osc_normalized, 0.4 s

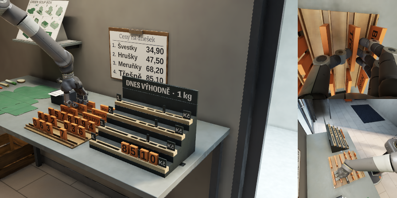R 641 171 915, 17 4 -98, 95 24 18, 8, tips 0 0 170, 30 39 178, 0 31 179, -30 37 178. Camera -56 -1275 1517, 61 71 -34, 76 -65 0

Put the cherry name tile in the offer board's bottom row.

[-0.027, -0.119, 0.301, 0.000, 0.000, 0.000, 1.00, 0.000, 0.002, 0.006, 0.000, 0.000, 0.000, 0.000, -0.011, -0.001, 0.000, 0.000, 0.000]
